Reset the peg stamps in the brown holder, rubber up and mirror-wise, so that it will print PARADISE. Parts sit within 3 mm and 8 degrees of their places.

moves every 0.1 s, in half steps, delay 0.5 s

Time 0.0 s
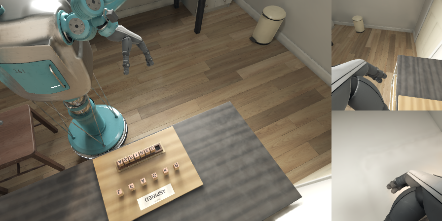C559 R369627303595516474482461410096t515488623i521606624m504606625e291685368 L479619361524575438442460429096t515512623i521394624m504394625e482579436

hold
B500503502
B501512507
B502523513
B503535520
B503545525
B503553530
B503559534
B504563536
B504564537
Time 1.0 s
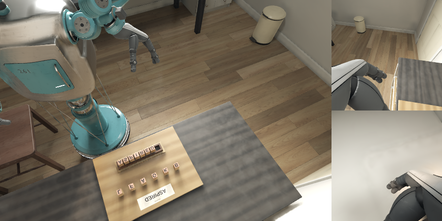C559 R378627303596516477484461409096t515488623i521606624m504606625e297685367 L487619365526575439443460428096t515512623i521394624m504394625e486579438

B503564537
B503562536
B503558533
B503551530
B503542525
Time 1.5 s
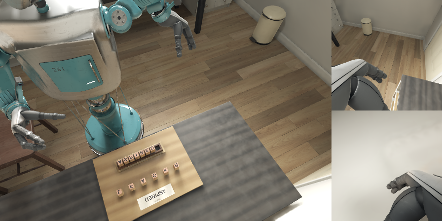C559 R423627309598516488496461408096t515488623i521606624m504606625e333685362 L524619383533575442453460421096t515512623i521394624m504394625e512579455

B502532519
B502522513
B501511506
hold
hold
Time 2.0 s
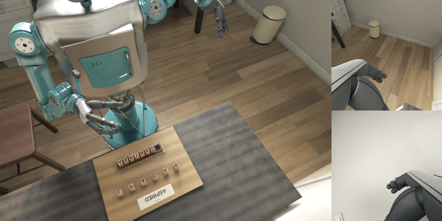C559 R469627320599516501507461408096t515488623i521606624m504606625e373685362 L559619407540575447463460416096t515512623i521394624m504394625e539579478

hold
hold
hold
hold
hold
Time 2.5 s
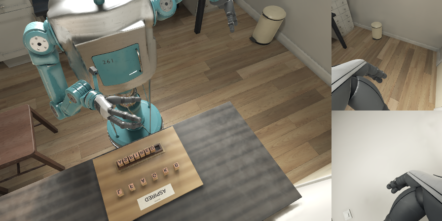C559 R479627324599516504510461409096t515488623i521606624m504606625e386685363 L567619413542575448466460415096t515512623i521394624m504394625e547579486

hold
Ri501500500
Ri502500500m501500500
Ri502500500m502500500
Rm502500500
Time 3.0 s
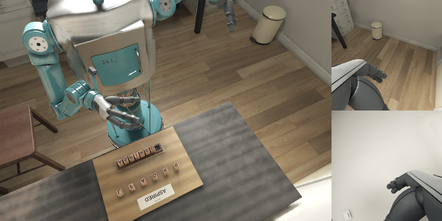C559 R479627324599516504510461409096t515488623i521606624m504606625e386685363 L566619413542575448466460415096t515512623i521394624m504394625e546579485

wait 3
R501510498501500504500t500501500i501497501m500499500
R503522497502498508500t500506501i501490501m500493500
R503536495503496514500t500511501i500486501m500488500
R502546491506496517500t500515501i500488500m500488500
R502552491507496519500t500513500i500489500m500488500
R500552492505496521500t500512500i500489500m500488500
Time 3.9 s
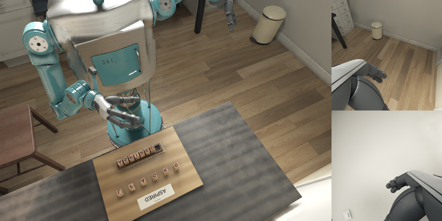C559 R479627324599516504510461409096t515488623i523605624m506606625e386685363 L566619413542575448466460415096t515512623i521394624m504394625e546579485

R498552492505496521500t500513500i500489500m500488500
R496554491507496521500t500513500i500489500m500488500
R494554493507496519500t500511500i500489500m500488500
R492552494507496519500t500509500i500495500m500490500
R490552492507496521500t500502500i500496500m500495500
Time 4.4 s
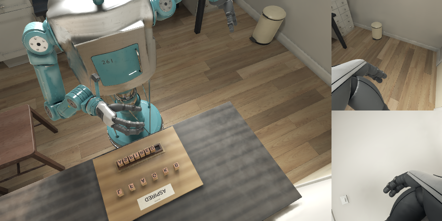C559 R480638323595529508518467407069t515505624i524587626m506590625e381684361 L566619413542575448466460415096t515512623i521394624m504394625e546579485

R488550493507496521500t500503500m500497500
R486552493507496519500i500497500
R484552494507496519500t500508499i499494499m500495499
R482552494507496519500t500501500i500499500m500499500e474484486
R480550495507496521500i500501500
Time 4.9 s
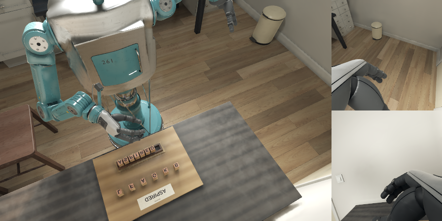C559 R478653321588545514527477407036t515521624i524573626m506573625e375682358 L566619413542575448466460415096t515512623i521394624m504394625e546579485

R478548495507496521500
R476548496509496518500
R474548496509496518500
R474546496509496518500
R479534497506496515500
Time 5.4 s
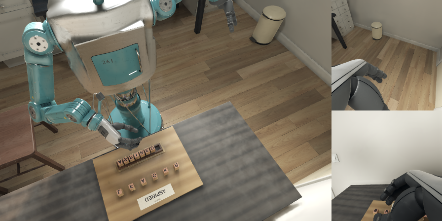C559 R473667319578559520533488406028t515525624i523568625m506569625e369679356 L566619413542575448466460415096t515512623i521394624m504394625e546579485

R485520498504498509500
R494510500
hold
hold
hold
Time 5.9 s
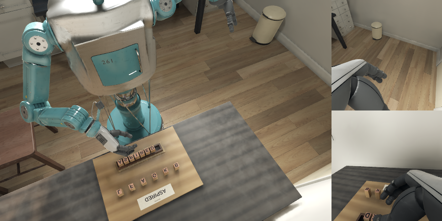C559 R466680319566570528538501407031t515523624i524570625m506570625e363676353 L566619413542575448466460415096t515512623i521394624m504394625e546579485

E493500
E471499
E439497
E406496
E379495
E364494
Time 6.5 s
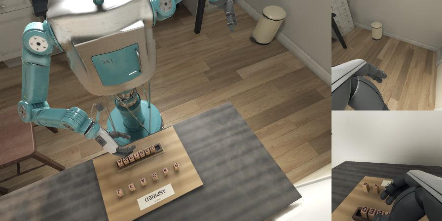C559 R465682319564571529538504408031t515523624i524570625m506570625e362675353 L566619413542575448466460415096t515512623i521394624m504394625e546579485

E362494
E375495
E400496
E435497
hold
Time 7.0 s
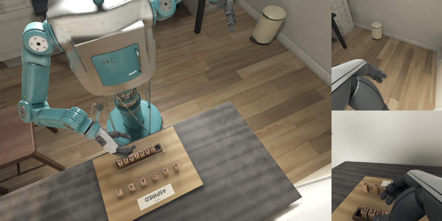C559 R465682319564571529538503408031t515523624i524570625m506570625e362675353 L566619413542575448466460415096t515512623i521394624m504394625e546579485

hold
hold
hold
hold
hold
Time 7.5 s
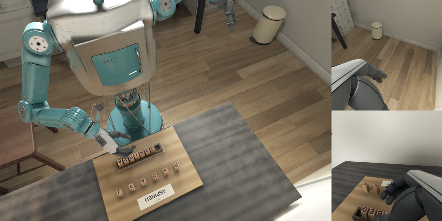C559 R465682319564571529538503408031t515523624i524570625m506570625e362675353 L566619413542575448466460415096t515512623i521394624m504394625e546579485

R504500499
R511500497
R521500498
R530502497
R537510497
R541520496
R541534496
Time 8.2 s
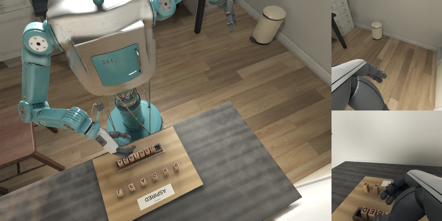C559 R466682318564571529538504408031t515523624i524570625m506570625e362675353 L566619413542575448466460415096t515512623i521394624m504394625e546579485

R537546497
R526552498
R517556499
R509552499
R503546499
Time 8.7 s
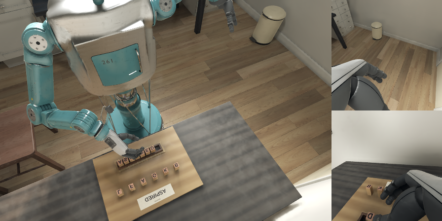C559 R475685318564571529538504408031t515523624i524570625m506570625e370677352 L566619413542575448466460415096t515512623i521394624m504394625e546579485

R500534500
R499522502
R500510500
hold
hold
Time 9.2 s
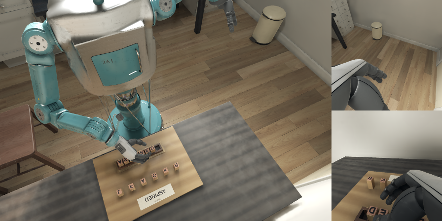C559 R480698317564571529538504408031t515523624i524570625m506570625e375681355 L566619413542575448466460415096t515512623i521394624m504394625e546579485

hold
R500502500t500505500i500495500m500495500
R500506500499498502500
R500506500t500505500i500495500m500495500
R500502500500500500500t500505500i500494500m500495500
R500500500t500504500i500495500m500495500
Rt500504500i500494500m500495500
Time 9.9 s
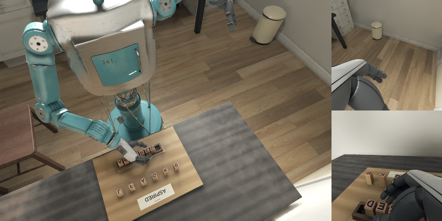C559 R480702317564571529538504408031t515523624i524570625m506570625e375682357 L566619413542575448466460415096t515512623i521394624m504394625e546579485

Rt500503499i500498499m500499499
R500498500t501511497i499496498m500496498
R500492500t502518494i499493497m500493496
R500482500t502519493i498491497m500492496
R500466500t501518494m500491496
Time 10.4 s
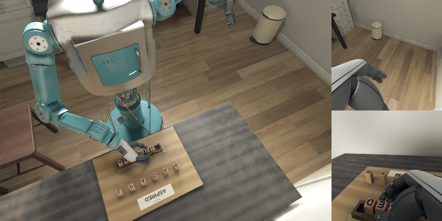C559 R480703317564571529538504408018t515530625i524562626m506563626e375682357 L566619413542575448466460415096t515512623i521394624m504394625e546579485

R500456500
R500450500i499490497
R502452501
R513462506496500501500
R525476514489500503500
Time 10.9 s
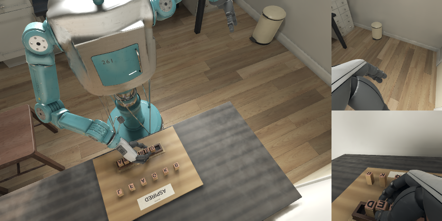C559 R480702317564571529539503408015t516532624i524561625m506562625e375681357 L566619413542575448466460415096t515512623i521394624m504394625e546579485

R540490525482500503500
R547498529480500504500e541510511
R544502526482500505500
R532504518487500502500
R515504511494500500500
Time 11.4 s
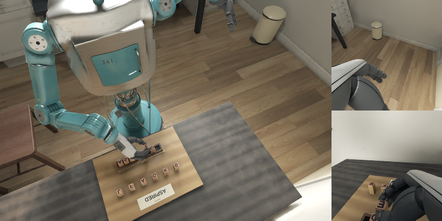C559 R481690317564572528538503408014t515532624i524561625m507562625e377680353 L566619413542575448466460415096t515512623i521394624m504394625e546579485

R505502504
hold
R500500500
hold
R498508499
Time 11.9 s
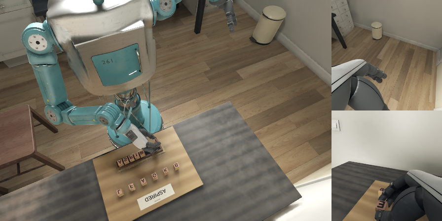C559 R491689323561577517538490408014t515532624i524561625m507562625e386682356 L567619413542575448466460415096t515512623i521394624m504394625e546579485

R497520501
R500530500t502518494i498491497
R500532500
R498530499
R498524499
R498516499
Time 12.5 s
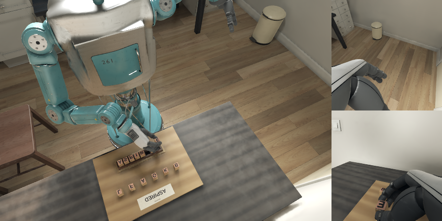C559 R491691323561577517538489408014t515532624i524561625m507562625e386683356 L566619413542575448466460415096t515512623i521394624m504394625e546579485

R500510500
hold
R502504501
R501504503
R503504505501500498500
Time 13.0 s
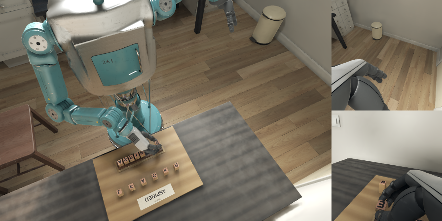C559 R491698323561577517538489408015t515532624i524561625m507562625e385684359 L566619413542575448466460415096t515512623i521394624m504394625e546579485

R499506502505500497500
R497512495509500497500
R497518491518500495500
R497518489523500494500
R499514491518500497500
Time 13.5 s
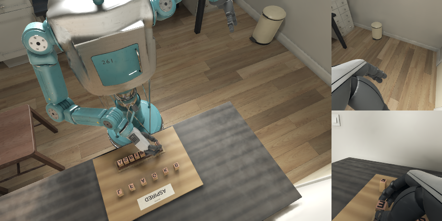C559 R491699324561577517538489408015t515532624i524561625m507562625e385684360 L566619413542575448466460415096t515512623i521394624m504394625e546579485

R500510494511500499500
hold
hold
R498500499500500500500t503517494m499491497
hold
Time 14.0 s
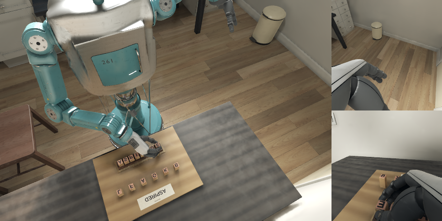C559 R491703322564572527538500408015t515532624i524561625m507562625e384684359 L566619413542575448466460415096t515512623i521394624m504394625e546579485

Rt502513496i499493498m499493498
Rt500505499i500498499m500498499
R502500501502502501500t499500500i500501500m500501500
Rt499499500i500501500m501502500
R500500500t500498500i500502500m500502500
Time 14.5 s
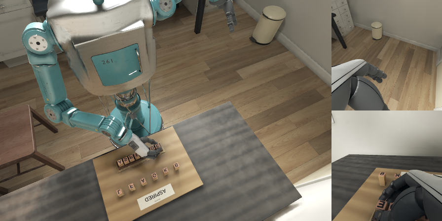C559 R491704322564571529538503408015t516532624i524561625m507561625e384683358 L566619413542575448466460415096t515512623i521394624m504394625e546579485

R500498500t500498500i500502500m500502500
R500496500t500495500i500506500m500505500
R500490500t500495500i500507500m500506500
R496484499i500505500
R485476493t500498500
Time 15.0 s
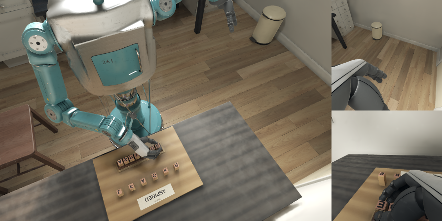C559 R491703322565571529538504407018t515530624i524563625m507564626e384683358 L566619413542575448466460415096t515512623i521394624m504394625e546579485

R473470487
R454472479499498502500t500499500e458482474
R437480472499498504500
R430496468499498504500
R432508468499498504500
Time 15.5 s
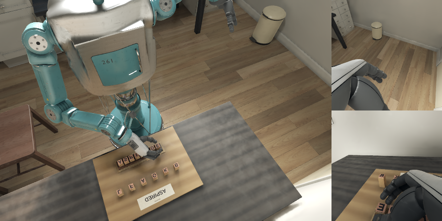C559 R491701322565571529538504407030t515524624i524570625m507570626e384683358 L566619413542575448466460415096t515512623i521394624m504394625e546579485

R443522474
R458528481499500502500
R478526489
R493518496
R500510500
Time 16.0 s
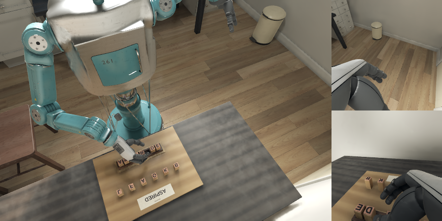C559 R476697315563572529538504408032t515523624i524570625m507570626e373679353 L566619413542575448466460415096t515512623i521394624m504394625e546579485

hold
hold
hold
R502504501t500505500i500495500m499494500
R500508500
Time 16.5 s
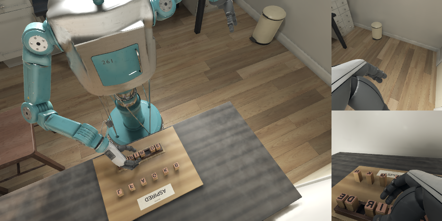C559 R469702312562573529539504408032t515523624i524570625m507570626e365677353 L566619413542575448466460415096t515512623i521394624m504394625e546579485

Ri500495500m500494500
R500502500t500504500i500494500m500494500
Rt500504500i500495500m500494500
Rt500504500i500494500m500494500
Rt500499500i500494500m500500499
R500498500t500507498i499497499m500496498
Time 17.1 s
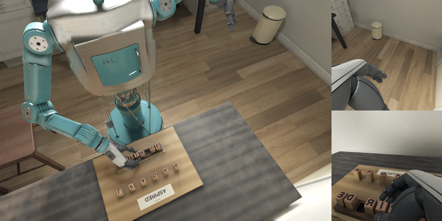C559 R469703312562573529539504408023t515527624i524566625m506565626e365677354 L566619413542575448466460415096t515512623i521394624m504394625e546579485

R500492500t501514496i498495498m499493497
R500482500t502521494i498493497m499490496
R500466500t502519494i499492497
R499456502t502519494i499491497m500490496
R499450502
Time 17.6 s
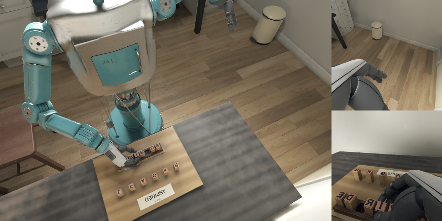C559 R469703312562573529539504408017t515528625i524560626m506561626e365677354 L566619413542575448466460415096t515512623i521394624m504394625e546579485

R502452501
R513462506496500501500
R525476514489500501500
R541488523482500503500
R548498527480500504500
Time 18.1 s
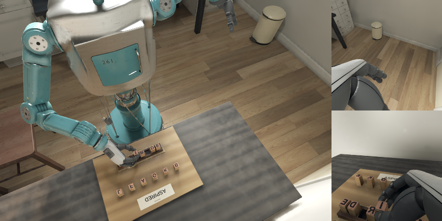C559 R469696312562573529539504408015t515531624i524560626m506561626e365676352 L566619413542575448466460415096t515512623i521394624m504394625e546579485

R544502526482500503500
R531504520487500502500
R515504511493500502500
hold
R500500500
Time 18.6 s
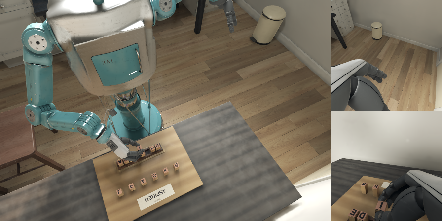C559 R475689315560577522539496408015t515531624i524560626m507561626e369677351 L566619413542575448466460415096t515512623i521394624m504394625e546579485

hold
R500500500
R501508498499498502500
R501518498499498504500
R499526497e494498500
R498532499
R498530499
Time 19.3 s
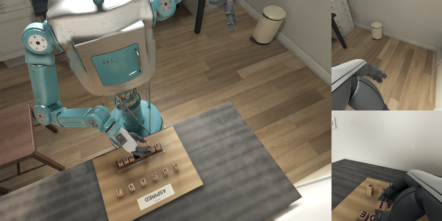C559 R480689319559579516539489408015t515531624i524560626m507561626e376680353 L566619413542575448466460415096t515512623i521394624m504394625e546579485

R500524500
R500516500
R500510500
R500506500
hold
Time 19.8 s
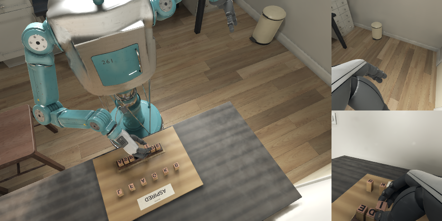C559 R480695318557580516540489409015t515531624i524560626m507561626e375680353 L566619413542575448466460415096t515512623i521394624m504394625e546579485

R501502504
R501504504
R499508502504500499500
R499512496511500497500
R497516491518500495500
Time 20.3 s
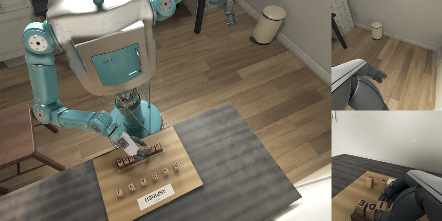C559 R480699318558580516540489409015t515531624i524560626m507561626e375680355 L566619413542575448466460415096t515512623i521394624m504394625e546579485

R497518489520500496500
R499516491518500497500
R500510494511500497500
hold
R498502499502500501500
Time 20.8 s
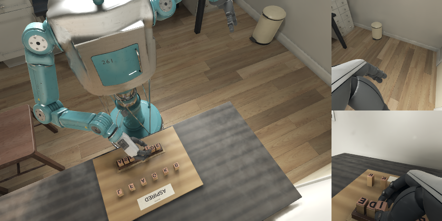C559 R480701318559579520539494408015t515531624i524560626m507561626e375681355 L566619413542575448466460415096t515512623i521394624m504394625e546579485

hold
R500500500
Rt502514496i499493498m499492497
R500500500500502500500t501505499i500498499m500497499
R500500500502502501500t500499500i500501500m500501500
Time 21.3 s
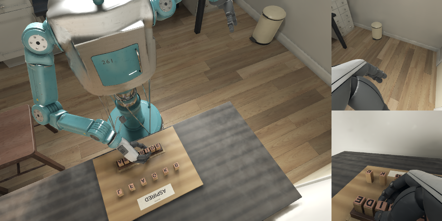C559 R480703317561574528539503408015t515531624i524560626m507561626e374679353 L566619413542575448466460415096t515512623i521394624m504394625e546579485

Ri500501500m500501500
R502498501t500499500i500502500m500502500
Rt500498500i500502500m500502500
R500496500t500495500i500507500m500507500
R500490500t500493500i499508500m500508499
R498486499t500496500
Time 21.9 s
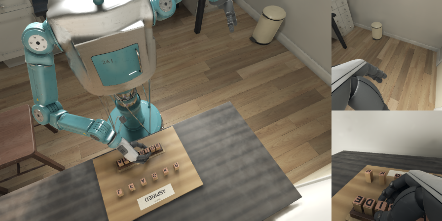C559 R480703317560575528539504408017t516529625i524561626m507561626e374680353 L566619413542575448466460415096t515512623i521394624m504394625e546579485

R489478495t500499500
R476472488
R460472481
R443480476499500502500
R430490470
